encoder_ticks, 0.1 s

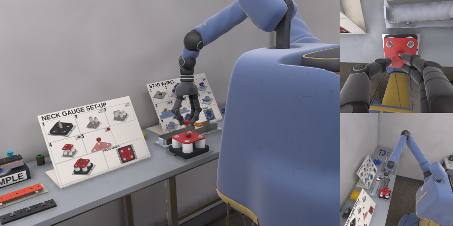R joints 133 28 -125 127 -51 24 -79, 585 -66 156, -4 11 -99, -9 -99 -11, 24, tips 0 -24 176, 15 22 178, -15 22 178. Torso joints 616. Base. Camera -525 840 629, 77 -57 -29, -61 -79 -6
3556,2371,625,3494,1466,2321,1152,24,0,-24,176,15,22,178,-15,22,178,616,0,0,2048

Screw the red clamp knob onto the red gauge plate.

3543,2370,616,3504,1473,2300,1126,9,0,-13,172,15,13,175,-15,12,175,616,0,0,2048
